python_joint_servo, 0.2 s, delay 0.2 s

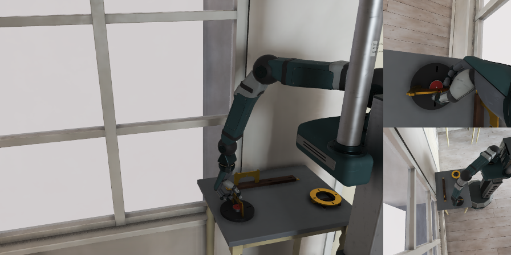R joints -37 82 79 19 -16, 421 276 47, -36 -48 -80, 48 64 -60, 12, tips 21 9 125, 20 40 103, 5 32 90. Torso joints 874. Camera -710 718 863, 90 -22 -38, -24 -97 -1
arm.servo_j([-0.641, 1.437, 1.377, 0.326, -0.287])
arm.gripper.move(0.012)
arm.move_thumb(0.021, 0.009, 0.125)
arm.move_index(0.020, 0.040, 0.103)
arm.move_middle(0.005, 0.032, 0.090)
torso.move(0.874)

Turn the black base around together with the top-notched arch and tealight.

arm.servo_j([-0.657, 1.337, 1.479, 0.329, -0.462])
arm.gripper.move(0.052)
arm.move_thumb(0.016, 0.015, 0.125)
arm.move_index(0.021, 0.078, 0.126)
arm.move_middle(0.003, 0.089, 0.126)
torso.move(0.873)
